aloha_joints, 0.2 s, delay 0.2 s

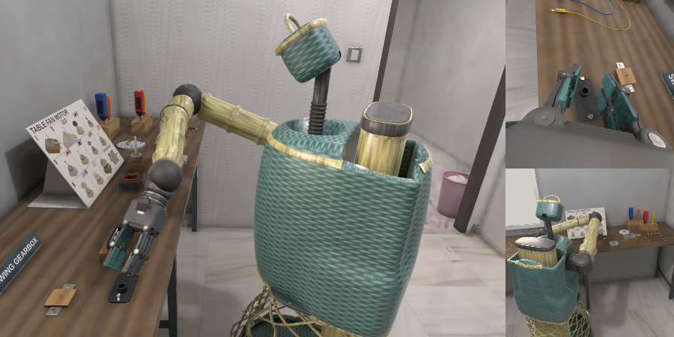R joints 107 -4 86 119 66 37 49, 344 451 870, -4 76 -65, 100 6 1, 39. Torso joints 422. Base. Camera -164 948 1397, 36 -85 -38, -91 -41 6
[1.860, -0.075, 1.502, 2.071, 1.150, 0.650, 0.854, 0.35, 0.422, 0.000, 0.000, 0.000]

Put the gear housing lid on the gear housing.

[1.849, -0.086, 1.497, 2.063, 1.128, 0.658, 0.872, 0.35, 0.422, 0.000, 0.000, 0.000]
